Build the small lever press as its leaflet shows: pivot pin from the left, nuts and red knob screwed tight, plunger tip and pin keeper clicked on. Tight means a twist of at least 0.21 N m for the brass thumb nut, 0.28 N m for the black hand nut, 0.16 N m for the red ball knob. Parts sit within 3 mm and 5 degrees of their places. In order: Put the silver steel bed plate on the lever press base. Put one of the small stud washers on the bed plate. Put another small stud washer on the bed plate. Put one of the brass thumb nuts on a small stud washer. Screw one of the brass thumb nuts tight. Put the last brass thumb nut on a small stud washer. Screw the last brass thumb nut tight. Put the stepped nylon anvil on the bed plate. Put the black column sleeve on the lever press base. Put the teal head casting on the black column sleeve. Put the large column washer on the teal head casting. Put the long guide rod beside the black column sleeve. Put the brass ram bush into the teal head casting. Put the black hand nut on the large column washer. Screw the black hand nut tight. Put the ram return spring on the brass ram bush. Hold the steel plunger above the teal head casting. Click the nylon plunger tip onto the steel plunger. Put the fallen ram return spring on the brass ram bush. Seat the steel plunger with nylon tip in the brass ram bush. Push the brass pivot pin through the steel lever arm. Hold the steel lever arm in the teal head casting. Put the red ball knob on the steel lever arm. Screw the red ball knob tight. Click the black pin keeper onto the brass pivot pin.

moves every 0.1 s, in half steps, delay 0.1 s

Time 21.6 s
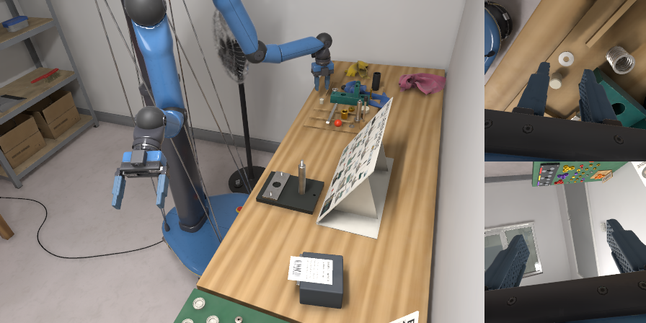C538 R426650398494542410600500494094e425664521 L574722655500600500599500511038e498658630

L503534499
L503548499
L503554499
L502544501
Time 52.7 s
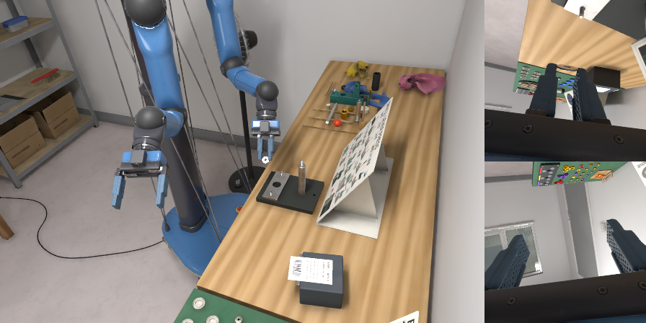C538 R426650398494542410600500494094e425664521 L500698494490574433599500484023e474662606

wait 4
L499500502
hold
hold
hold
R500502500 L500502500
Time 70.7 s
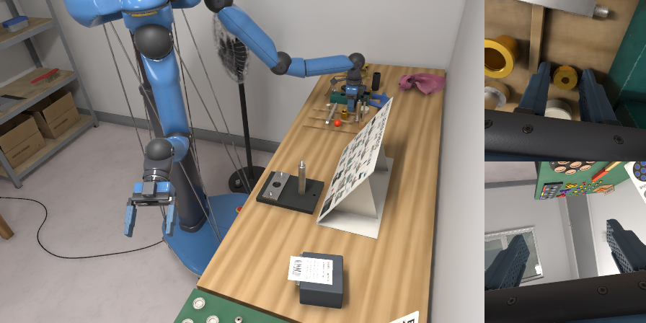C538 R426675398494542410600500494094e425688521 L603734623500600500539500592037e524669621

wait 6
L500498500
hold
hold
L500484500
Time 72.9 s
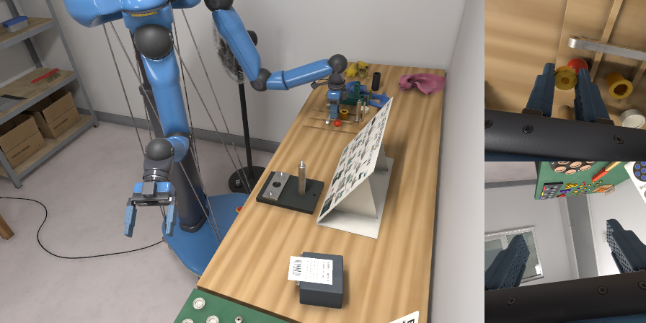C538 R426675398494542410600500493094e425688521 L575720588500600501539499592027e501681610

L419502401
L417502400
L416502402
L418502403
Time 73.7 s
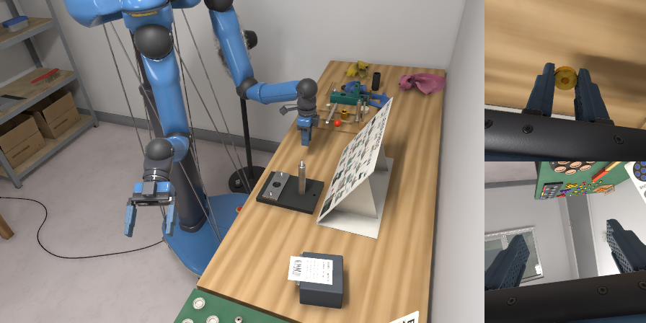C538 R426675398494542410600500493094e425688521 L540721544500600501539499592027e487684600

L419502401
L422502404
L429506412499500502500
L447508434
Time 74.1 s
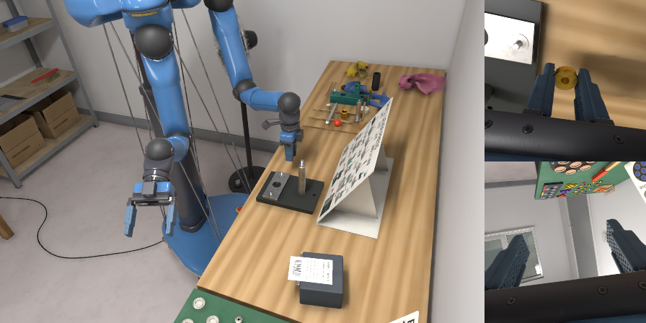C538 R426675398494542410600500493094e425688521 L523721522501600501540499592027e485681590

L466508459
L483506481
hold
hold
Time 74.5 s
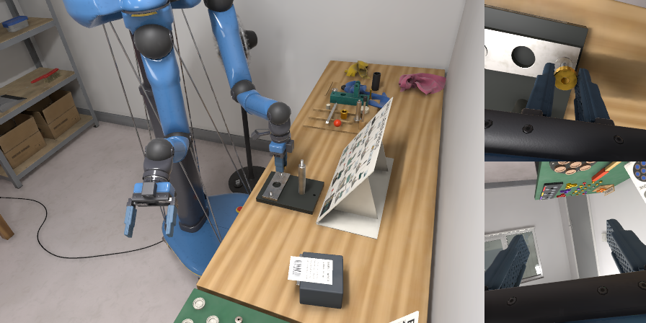C538 R426675398494542410600500494094e425688521 L514723512500600500539500592027e483679584

hold
L500504500
L501510498
L501512498501500503500
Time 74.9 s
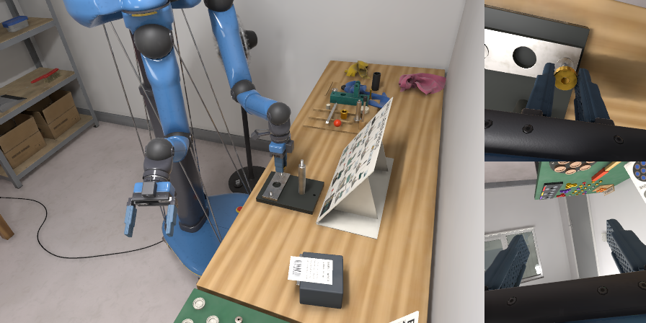C538 R426675398494542410600500494094e425688521 L514723512500600500540500592027e483679584

L502512501
L502514501
L500512500
L500510500
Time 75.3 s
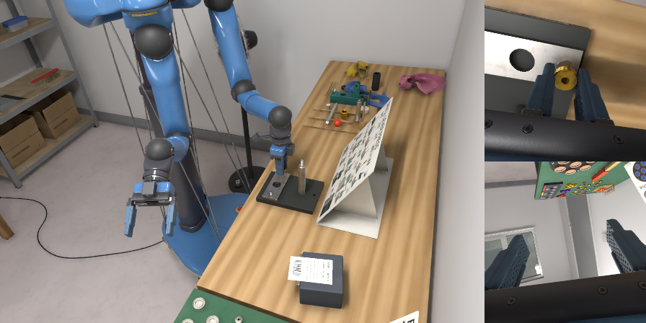C538 R426675398494542410600500494094e425688521 L515727512499600501540500592027e484679584

L500508500
hold
hold
L501502498500546500500
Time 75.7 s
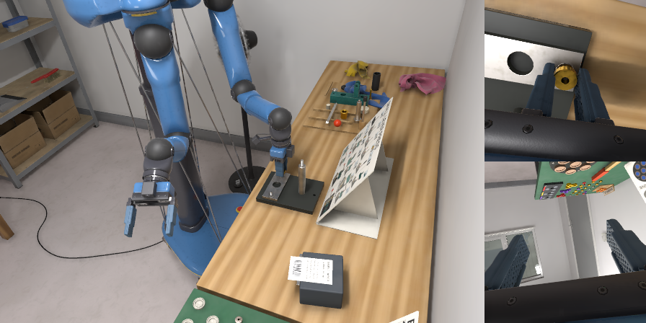C538 R426675398494542410600500494094e425688521 L514728512499600501540500592027e483679584

L501502498500590500500
L500502500500604500500
L500502500500606500500
L500502500500608500500
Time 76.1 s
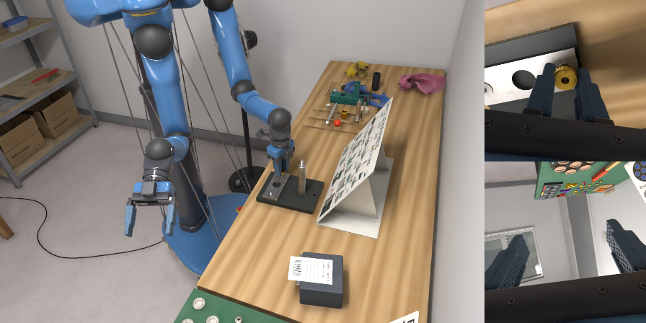C538 R426675398494542410600500494094e425688521 L514728512499600501581500559027e483679584

L500502500500606500500
L500502500500606500500
L500502500500608500500
L500502500501608498500
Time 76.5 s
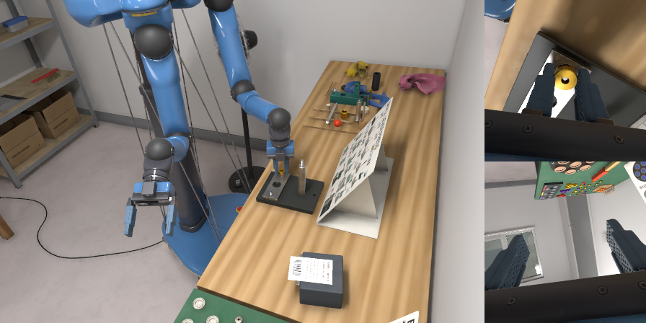C538 R426675398494542410600500494094e425688521 L515728512500600501598500482027e483680585

L500502500501606498500
L500502500502606501500
L500502500502606501500
L500502500500606500500
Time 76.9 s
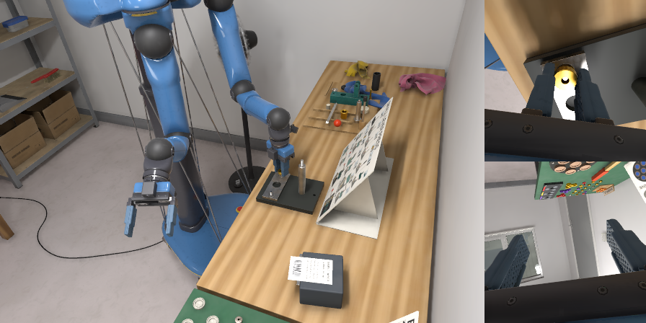C538 R426675398494542410600500494094e425688521 L515728512501600500554500416027e483680585

L500502500500606500500
L500502500501608498500
L500502500501608498500
L500502500503606499500
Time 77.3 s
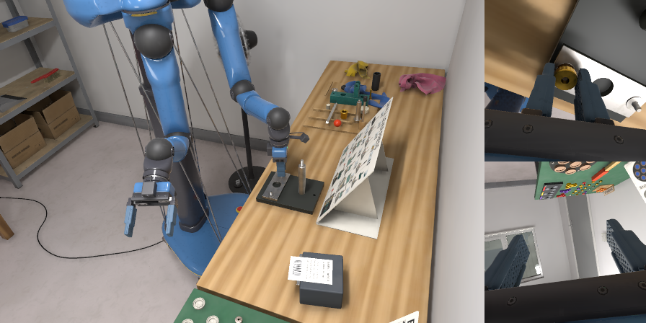C538 R426675398494542410600500494094e425688521 L515728512501600499476499403027e483680585

L500502500502598501500
L500502500500562500500
L500502500501522498500
hold
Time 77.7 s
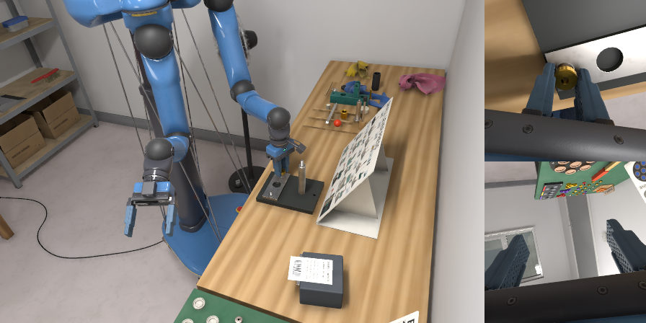C538 R426675398494542410600500494094e425688521 L515728512501600498421500438027e483680586

hold
L500500500500500500500
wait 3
L500500500500500500510
L500500500500500500508
hold
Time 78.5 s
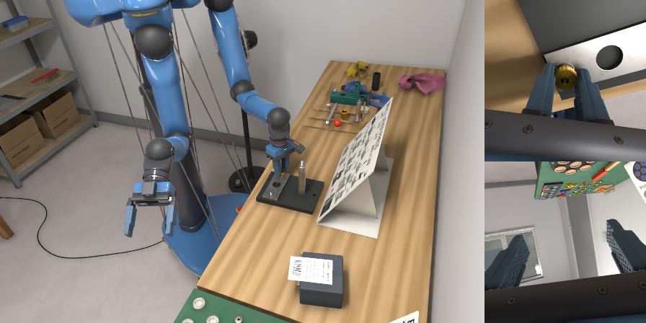C538 R426675398494542410600500494094e425688521 L515728512501600498420500440027e483680586

hold
hold
hold
L500500500500480500500
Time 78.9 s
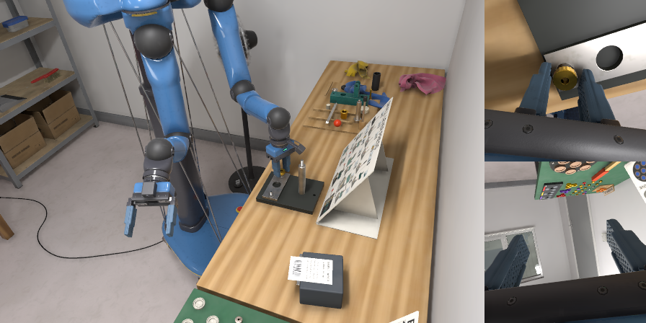C538 R426675398494542410600500494094e425688521 L515728512501600498420500440035e483680586

L500500500501436498500
L502500501501400498500
L502500501500388500500
L500500500500386500500
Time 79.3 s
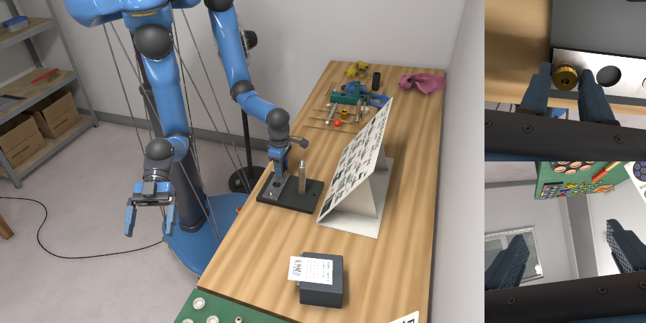C538 R426675398494542410600500494094e425688521 L515728512502600500463500407035e483680585

L500500500501386498500
L500498500499384497500
L500498500498384499500
L499500502500386500500
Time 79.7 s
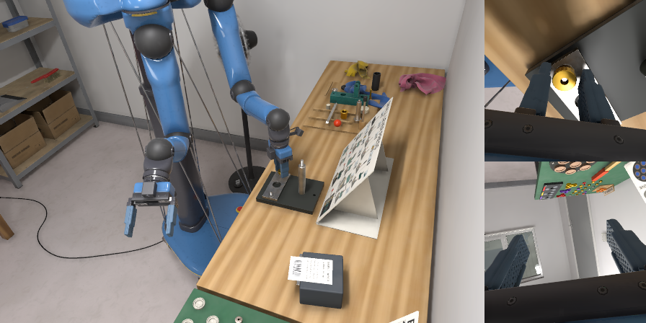C538 R426675398494542410600500494094e425688521 L515728512502600501549500413035e483680584

L499500502501386498500
L500500500501386498500
L500500500499386497500
L499500502499384497500
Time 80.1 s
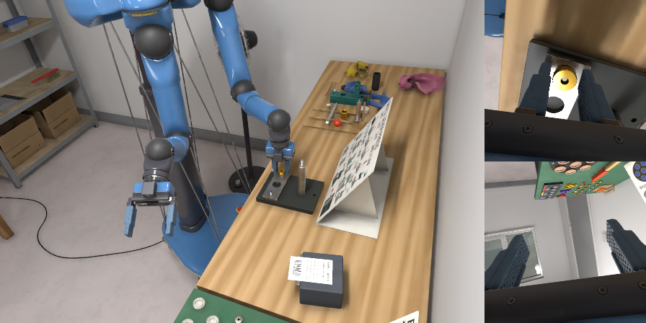C538 R426675398494542410600500494094e425688521 L515728512501600503598500481035e483679583

L499500502498384499500
L500498500498386499500
L500498500501386498500
L498500499501386498500
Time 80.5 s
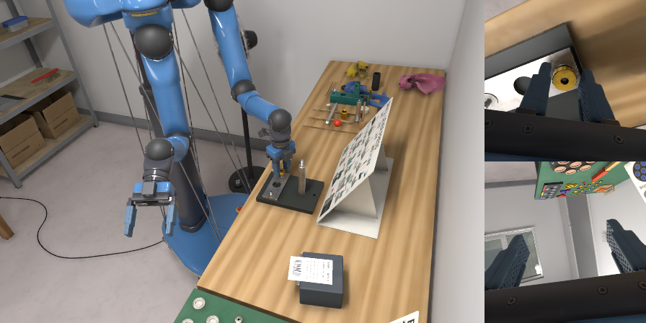C538 R426675398494542410600500494094e425688521 L515728512499600503577499564035e484679584

L498500499499386497500
L500500500499386497500
L500500500499386497500
L500500500498386499500
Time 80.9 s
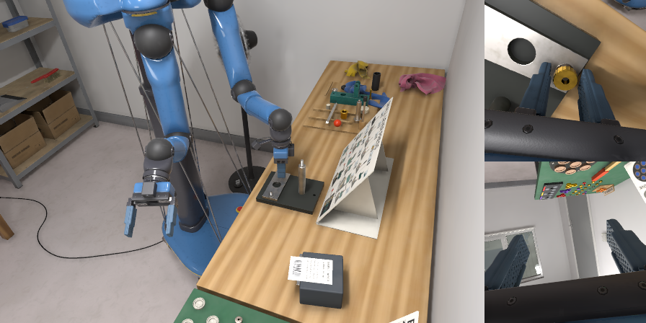C538 R426675398494542410600500494094e425688521 L515728512499600502500498600035e484679584

L500500500498384499500
L500500500499384497500
L500498500501386498500
L500498500501386498500
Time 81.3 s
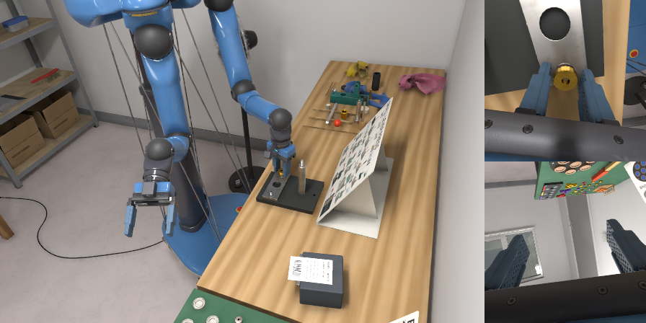C538 R426675398494542410600500494094e425688521 L515729512499600500423499563035e483679584

L500500500499386497500
L500500500499404497500
L500500500501448498500
hold
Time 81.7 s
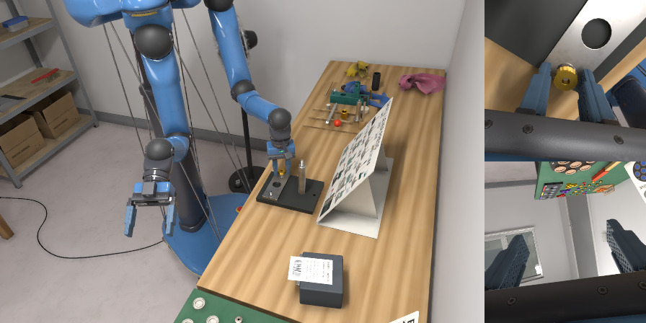C538 R426675398494542410600500494094e425688521 L515728512500600500400500493035e483680585

hold
L500498500500500500465
hold
hold
hold
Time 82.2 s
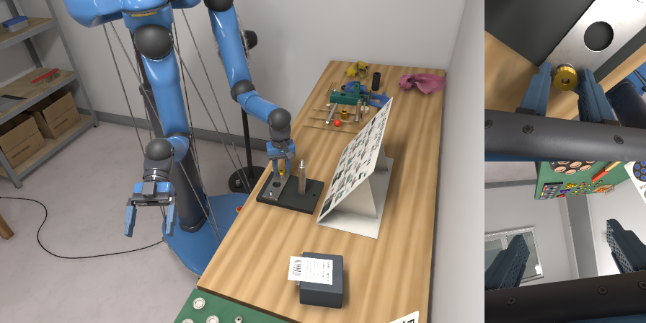C538 R426675398494542410600500494094e425688521 L515728512500600500400500490035e483680585

hold
hold
L500500500500504500500
L500500500500540500500
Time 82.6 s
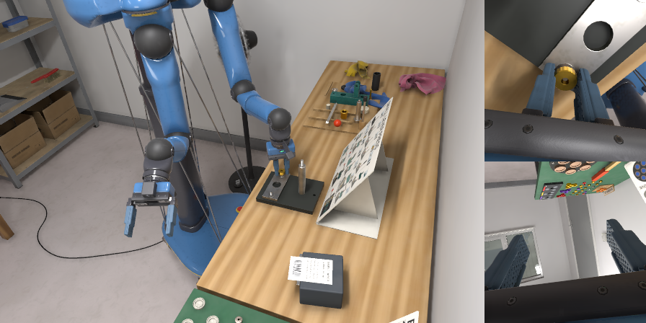C538 R426675398494542410600500494094e425688521 L515728512500600500400500491027e483680585

L500500500500584500500
L500500500500608500500
L500500500500614500500
L500500500500614500500
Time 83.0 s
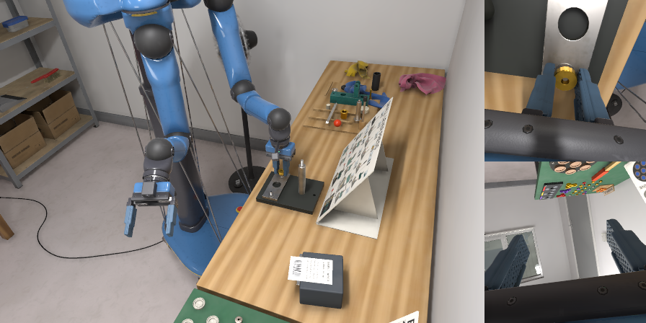C538 R426675398494542410600500494094e425688521 L514728512500600500415500553027e483680585

L500500500500612500500
L500500500500612500500
L500500500500614500500
L499500502502614501500
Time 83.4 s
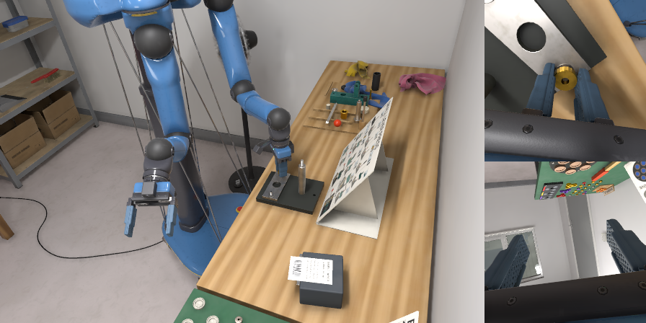C538 R426675398494542410600500494094e425688521 L514728512500600500485501599027e483680585

L499500502502614501500
L499500502500614500500
L499500502501614498500
L499500502503614499500
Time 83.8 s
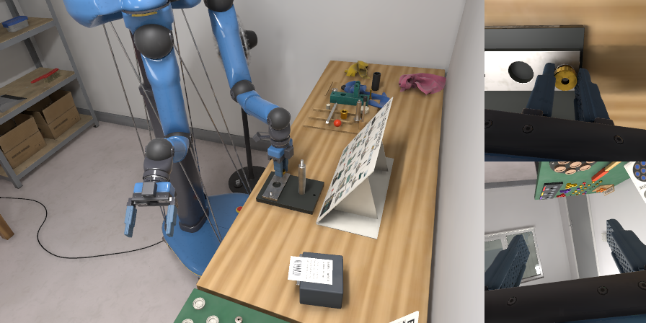C538 R426675398494542410600500494094e425688521 L514728512500600499566501575027e483680586

L499500502503614499500
L499500502501614498500
L499500502501614498500
L499500502501614498500
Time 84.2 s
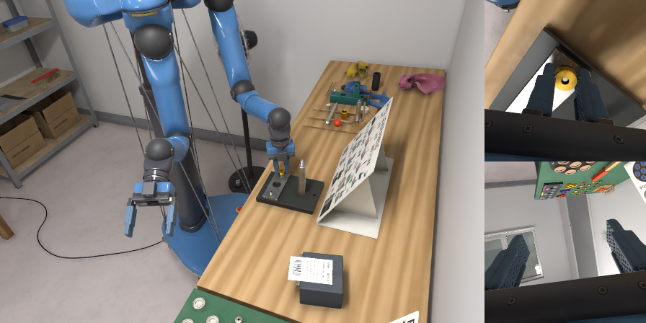C538 R426675398494542410600500494094e425688521 L515729512500600499600500497027e483680586

L499500502501612498500
L499500502501614498500
L499500502501614498500
L499500502501614498500
